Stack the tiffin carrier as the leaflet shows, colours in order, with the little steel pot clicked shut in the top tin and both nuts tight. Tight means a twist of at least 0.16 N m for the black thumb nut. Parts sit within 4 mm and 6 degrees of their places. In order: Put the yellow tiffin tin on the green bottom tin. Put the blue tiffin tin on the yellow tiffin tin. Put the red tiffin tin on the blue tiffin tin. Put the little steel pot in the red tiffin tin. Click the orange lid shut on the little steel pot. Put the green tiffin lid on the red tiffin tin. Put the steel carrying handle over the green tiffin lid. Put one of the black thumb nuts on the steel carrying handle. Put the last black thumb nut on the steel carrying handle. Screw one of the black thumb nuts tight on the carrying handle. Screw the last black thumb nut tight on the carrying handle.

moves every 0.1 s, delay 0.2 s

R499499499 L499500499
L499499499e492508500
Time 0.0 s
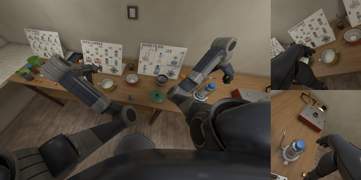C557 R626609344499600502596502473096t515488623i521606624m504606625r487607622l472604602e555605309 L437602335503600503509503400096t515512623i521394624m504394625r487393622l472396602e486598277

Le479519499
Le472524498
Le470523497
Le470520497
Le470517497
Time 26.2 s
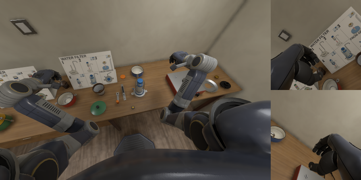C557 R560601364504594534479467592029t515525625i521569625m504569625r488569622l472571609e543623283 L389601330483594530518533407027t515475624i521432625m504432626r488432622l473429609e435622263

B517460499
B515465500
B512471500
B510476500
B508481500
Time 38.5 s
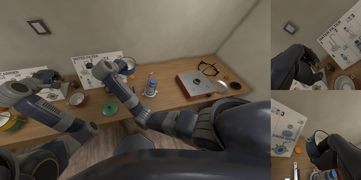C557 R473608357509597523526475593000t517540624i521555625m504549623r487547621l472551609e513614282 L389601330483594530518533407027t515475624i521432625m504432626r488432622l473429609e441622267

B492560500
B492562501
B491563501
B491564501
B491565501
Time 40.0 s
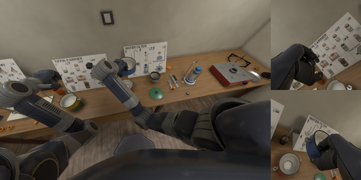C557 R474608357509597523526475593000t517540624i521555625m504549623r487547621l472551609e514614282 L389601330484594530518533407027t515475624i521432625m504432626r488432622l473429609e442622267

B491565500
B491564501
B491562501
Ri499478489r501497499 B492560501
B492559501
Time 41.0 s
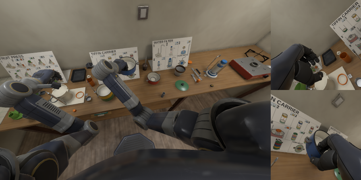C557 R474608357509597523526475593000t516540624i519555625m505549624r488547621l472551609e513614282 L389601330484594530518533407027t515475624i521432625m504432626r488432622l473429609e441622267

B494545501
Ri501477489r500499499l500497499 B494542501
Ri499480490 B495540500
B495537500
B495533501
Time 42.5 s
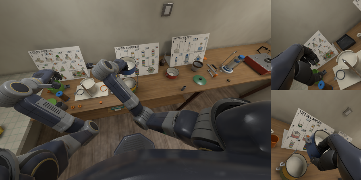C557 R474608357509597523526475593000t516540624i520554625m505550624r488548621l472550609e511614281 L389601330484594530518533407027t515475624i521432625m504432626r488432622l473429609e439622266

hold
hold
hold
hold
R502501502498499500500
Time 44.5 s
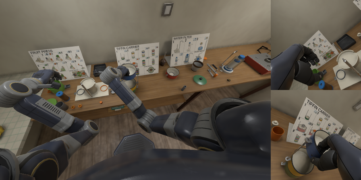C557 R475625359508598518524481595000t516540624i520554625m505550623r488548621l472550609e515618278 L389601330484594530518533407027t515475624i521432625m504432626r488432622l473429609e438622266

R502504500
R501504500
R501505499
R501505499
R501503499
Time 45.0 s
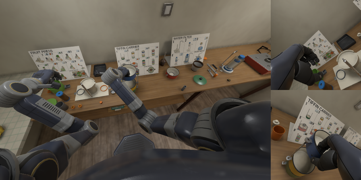C557 R475627359507598517523482596000t516540624i520554625m505550623r488548621l472550609e516619278 L389601330483594530518533407027t515475624i521432625m504432626r488432622l473429609e438622266

hold
hold
hold
R502507499
R502517499
R501526499
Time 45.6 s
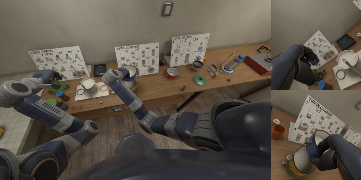C557 R475629359507598517523482596000t516540624i520554625m505550623r488548621l472550609e518620277 L389601330484594530518533407027t515475624i521432625m504432626r488432622l473429609e438622266

R501532499
R501533498
R501530498
R501523499
R502517499
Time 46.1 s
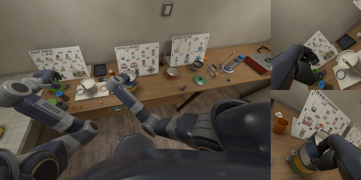C557 R475645359507598517523482596000t516540624i520554625m505550623r488548621l472550609e522623273 L389601330483594530518533407027t515475624i521432625m504432626r488432622l473429609e438622266

R501511499
R501508499t497523490i500484493m500496498l500498499
R501504499t497508497i500495498m500499499r500499500l500499500
R501500499500501500500t499499500i499501500m500501500r500501500l499501500
R501499499500500500500t498498500i498502500m500503501r500503500l499502500
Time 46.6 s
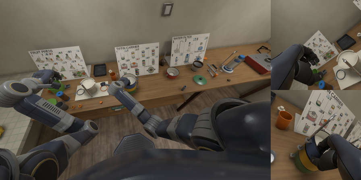C557 R475653359507598517523482596000t517539624i521554625m505549623r488548621l473551609e524623272 L389601330483594530518533407027t515475624i521432625m504432626r488432622l473429609e438622266

Rt498497500i499503500m500504501r500504500l499503500
R501500499t498497499i500504499m500505500r500505500l499504500
Rt498489500i500512500m500513501r500516501l498518500
Ri500510500m499513501l499515500
Rt499493500i500507500r500509500l499511500
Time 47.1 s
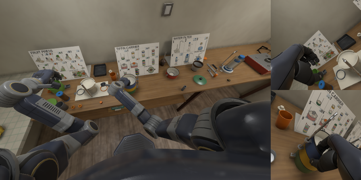C557 R475654359507598517523482596006t516535624i520558625m505554623r488552621l473554609e524623273 L389601330484594530518533407027t515475624i521432625m504432626r488432622l473429609e438622266

Rt500498500m499505501r500505500l501504500
R501498499i501500500
R501490500
R501481500r500501500
R503471499
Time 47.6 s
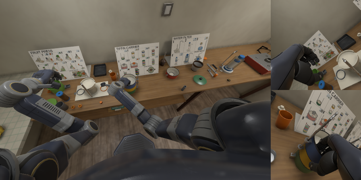C557 R475653359507598517523482596027t515526624i521568625m504568625r488567622l473570609e523623273 L389601330484594530518533407027t515475624i521432625m504432626r488432622l473429609e438622266

R507463498t500499500i500501500m500501500r500502500l500501500
R518462494500499500500
R530465490500498500500r500501500
R540470487501498500500
R545474486501498500500
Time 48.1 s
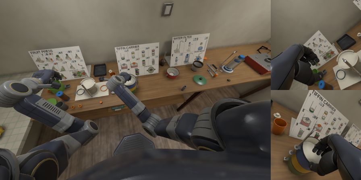C557 R479637358506598518522481596029t515525624i521568625m504568625r488569622l473571609e523623274 L389601330484594530518533407027t515475624i521432625m504432626r488432622l473429609e438622266

R547478488501498500500
R548482492501498500500
R550489500501497500500
R551497508501497500500
R549505515501498500500
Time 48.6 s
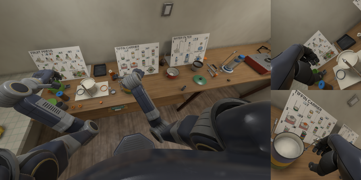C557 R502624352505598520518479596029t515525624i521569625m504569625r488570622l473571609e533627268 L389601330484594530518533407027t515475624i521432625m504432626r488432622l473429609e438622266

R546511521501498500500
R544515524502497500500
R542517525
R541518526502498500500
R541518526502497500500
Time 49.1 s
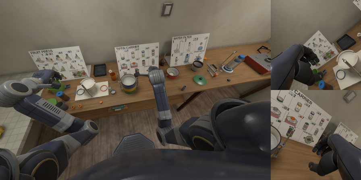C557 R531628363504597522512477597029t515525624i521569625m504569625r488570622l473571609e541629264 L389601330483594530518533407027t515475624i521432625m504432626r488432622l473429609e438622266

R542518526
R541518527502498500500
R541518527502497500500
R541517526502498500500
R541517526502498500500e501492528
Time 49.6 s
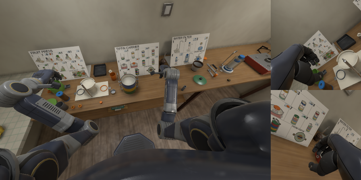C557 R552637377503597524509476597029t515525624i521569625m504569625r488570622l473571609e541628270 L389601330483594530518533407027t515475624i521432625m504432626r488432622l473429609e438622266

R541518527502498500500
R540518527501498500500
R540517526501497500500
R538517525502497500500
R533517522502498500500
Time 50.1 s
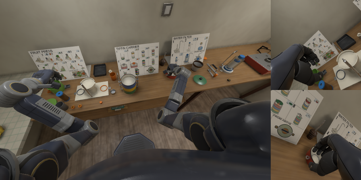C557 R575647392501596526504474596029t515525624i521569625m504569625r488570622l473571609e544623285 L389601330483594530518533407027t515475624i521432625m504432626r488432622l473429609e438622266

R523518515
R512518509501499500500
R504515504
R500510500
R499505499
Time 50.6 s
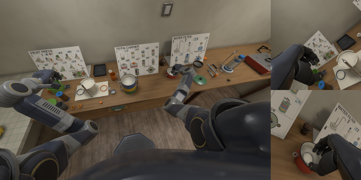C557 R591658402500596529501471596029t515525624i521569625m504569625r488570622l473571609e552616297 L389601330483594530518533407027t515475624i521432625m504432626r488432622l473429609e437622265

R499501499500499500500
R499499499
hold
hold
hold
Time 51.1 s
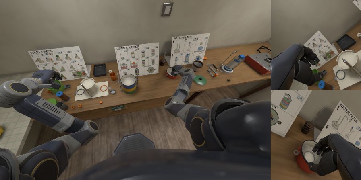C557 R591661402499596529500471596029t515525624i521569625m504569625r488570622l473571609e553616297 L389601330483594530518533407027t515475624i521432625m504432626r488432622l473429609e437622266

R499498499
R498498499
hold
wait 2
R500507499
R500515499
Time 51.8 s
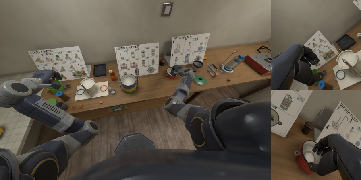C557 R591661402499596529500471596029t515525624i521569625m504569625r488570622l473571609e553616297 L389601330483594530518533407027t515475624i521432625m504432626r488432622l473429609e438622266

R500521499501500499500
R500524500
R500522499
R501517499
R500513499
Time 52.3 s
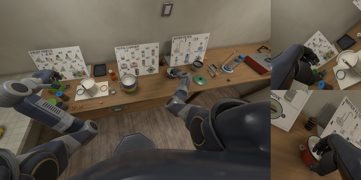C557 R591672403500596529500471596029t515525624i521569625m504569625r488570622l473571609e555615298 L389601330483594530518533407027t515475624i521432625m504432626r488432622l473429609e437622266

R499509499t500504500i500497500m500496500r500495500l499496500
Rt500505500i500496500m500495500r500494500
Ri500496500m500495500r500494500l500495500
R500499499t500504500i500496500m500495500r500494500l500494500
Rt500503500i500496500m500495500r500494500l500494500
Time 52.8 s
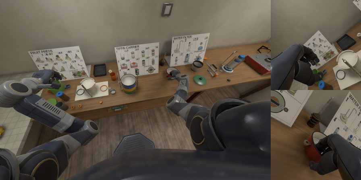C557 R591677403500596529500471596022t515529624i521565625m504565625r488565622l472568609e556615298 L389601330483594530518533407027t515475624i521432625m504432626r488432622l473429609e437622266

Rt500503500i500496500m500495500r500494500l500494500
Rt500504500i500495500m500495500r500494500l500494500
Rt500504500i500495500m500495500r500494500l500494500
Rt500504500i500495500m500495500r500494500l500494500
Rt500499500i500495500m500495500
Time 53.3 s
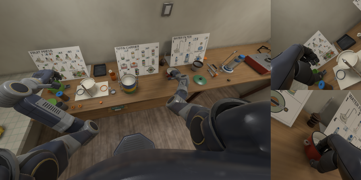C557 R591677403500596529500471596010t515533624i521559625m504557625r488555622l472558609e556615299 L389601330483594530518533407027t515475624i521432625m504432626r488432622l473429609e437622266

Rm500496500l500497500
Rt501514495i499494497m500498498
Rt503529488i499488494m501495496
Rt504538481i499483491m501493495l501497499
Rt503533483i499481491
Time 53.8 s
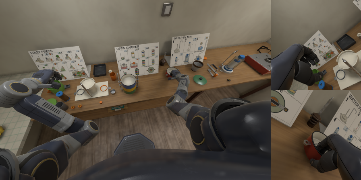C557 R591677403500596529500471596002t516536624i521555625m504551624r488550622l472553610e556614299 L389601330483594530518533407027t515475624i521432625m504432626r488432622l473429609e438622266

R500497499i495480490r500499500
R500490498m500495498l498496499
R499482498t499528485i500479490m500493496
R495474497t496528485m500494497
R490468495500501500500
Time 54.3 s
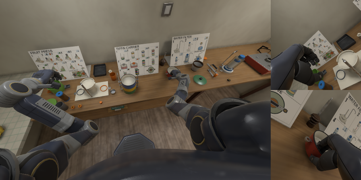C557 R591673402500596529500471596000t522541623i523555625m505549623r488550622l474552609e555615297 L389601329483594530518533407027t515475624i521432625m504432626r488432622l473429609e437622265

R481466492500502500500
R471467489500502500500
R465469486500503500500t495528485
R462470485500503500500
R461470485500503500500e480507483
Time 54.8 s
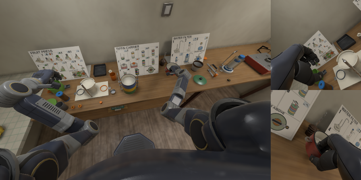C557 R581657399501596529503471596000t521541623i522555625m504549623r488550622l474551609e548620291 L389601329483594530518533407027t515475624i521432625m504432626r488432622l473429609e437622265

R460470485500503500500t494528485
R460471485500503500500
R461471485499503500500
R461470485499503500500t493527485l499498499
R461470486500503500500
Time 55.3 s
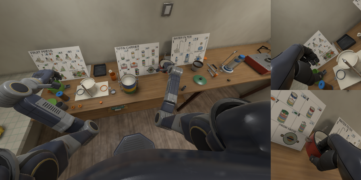C557 R559641391503596528509472595000t520541623i522555625m504549623r488550622l474552609e539624281 L389601330483594530518533407027t515475624i521432625m504432626r488432622l473429609e438622266

R460471486500503500500
R460471485499503500500t492527485
R461470485499503500500
R461470485499503500500
R460471485499503500500
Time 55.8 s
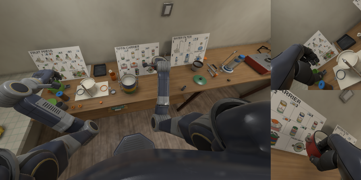C557 R537625383505596527515473595000t520541623i522555625m504549623r488550622l474552609e533625278 L389601330483594530518533407027t515475624i521432625m504432626r488432622l473429609e438622266

R460471485500503500500t491527486m500494496
R459474485500503499500
R458477484499503499500
R456482483499504500500
R454487482500504500500t490527485m502493496l500497499
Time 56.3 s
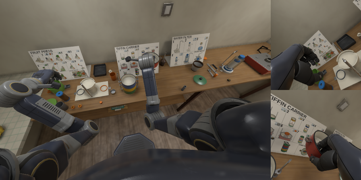C557 R515610375507596526521473594000t519541623i521555625m503549623r488550622l474552609e524621281 L389601330483594530518533407027t515475624i521432625m504432626r488432622l473429609e438622266

R454493482500503500500
R455498483499503500500
R458502484499503500500t489527485m499495497
R462505485500502500500e484493493
R469507487500502500500
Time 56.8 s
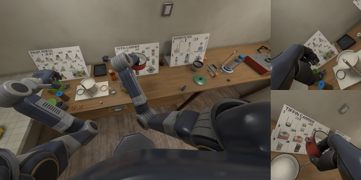C557 R489606366508597524528475593000t519541623i521555625m506549623r488550622l474551609e514616281 L389601330483594530518533407027t515475624i521432625m504432626r488432622l473429609e438622266

R476506489500502500500
R484505493m500493496
R491503496
R496501497500500500500
R500499498
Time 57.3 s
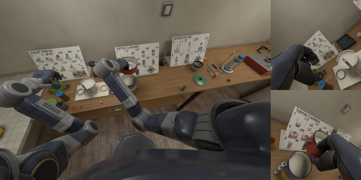C557 R475610360509597523531475592000t519541623i521555625m503549623r488550622l474551609e508613279 L389601330484594530518533407027t515475624i521432625m504432626r488432622l473429609e438622266

hold
Rm502492495
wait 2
R502499499m501493496l499498499
R503500499
hold
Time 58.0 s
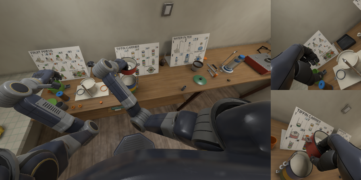C557 R474610360509597523531475592000t519541623i521555625m504549623r488550622l474551609e507613279 L389601330484594530518533407027t515475624i521432625m504432626r488432622l473429609e438622266

hold
hold
R502502498500497499500
R503506497500495498500
R503511497500494498500
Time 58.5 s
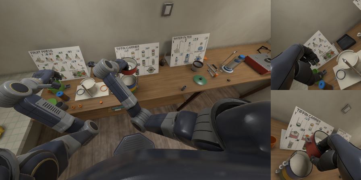C557 R474611360509597523530475592000t519541623i521555625m504549623r488550622l473552609e507613278 L389601330484594530518533407027t515475624i521432625m504432626r488432622l473429609e438622266

R503517498500494498500
R502521498
R501522499500499500500
R501518499
R502512499
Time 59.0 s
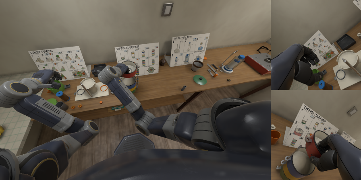C557 R475620359510597523521475594000t519541623i521555625m504549623r488550622l473552609e512617276 L389601330483594530518533407027t515475624i521432625m504432626r488432622l473429609e438622266

hold
R501500499
R501499499
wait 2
R501501499
R501504498500500500500
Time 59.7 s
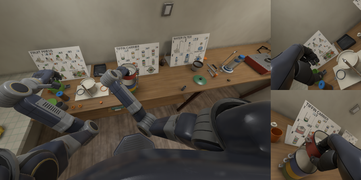C557 R475625359510597523521475595000t519541623i521555625m504549623r488550622l473552609e515619274 L389601330484594530518533407027t515475624i521432625m504432626r488432622l473429609e438622266

R501505498
R501505499
R501505499
R501505499
R501503499
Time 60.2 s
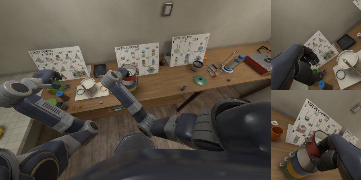C557 R475627359510597523521476595000t519541623i521555625m504549623r488550622l473552609e516620273 L389601330484594530518533407027t515475624i521432625m504432626r488432622l473429609e438622266

hold
R501499499
hold
R501500499
R501506499
R501512499
R501517499
